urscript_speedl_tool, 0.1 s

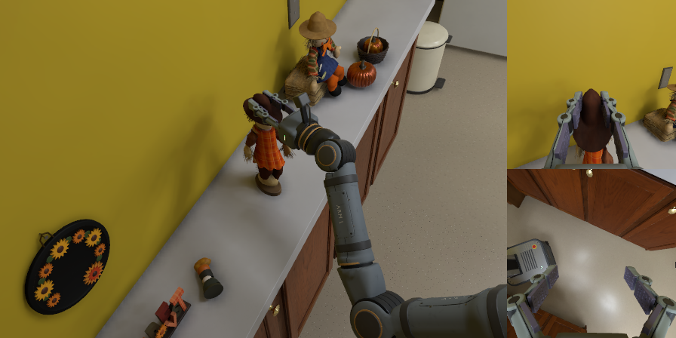R 653 909 899, -42 91 7, 11 -2 99, 106. L -51 682 758, -64 0 77, 77 2 64, 31. Camera 999, -8 77 63, 99 10 0

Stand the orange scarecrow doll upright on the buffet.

speedl(in_tool([0.000, 0.000, 0.000, 0.00, 0.00, 0.00]), a=5) # right
rq_move(0) # right
speedl(in_tool([-0.002, 0.007, 0.001, 0.00, -0.10, 0.02]), a=5) # left
rq_move(84) # left
